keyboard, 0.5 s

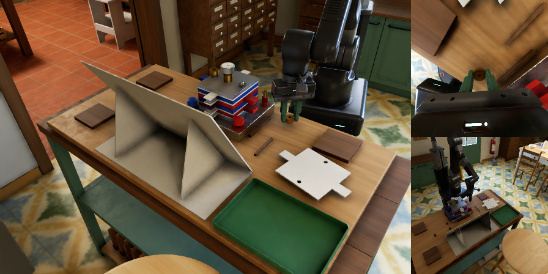R 215 591 822, 0 100 0, -100 0 -9, 27. Base. Camera 645, -4 62 78, 100 6 0

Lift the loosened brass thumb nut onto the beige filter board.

> f10 z14
